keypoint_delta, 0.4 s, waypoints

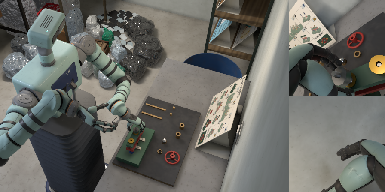R -113 946 737, 90 28 34, 33 9 -94, 81, tips 13 -10 103, 18 89 104, 3 90 105. L -29 1428 1019, 0 100 0, -100 0 4, 46, tips 13 -10 104, 20 -68 106, 6 -68 105. Base. Camera 1608, 1 75 66, 100 -1 0

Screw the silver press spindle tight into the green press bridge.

R500500500 L500500500516500499486500501t500493500i499510500m500509500 B500500500
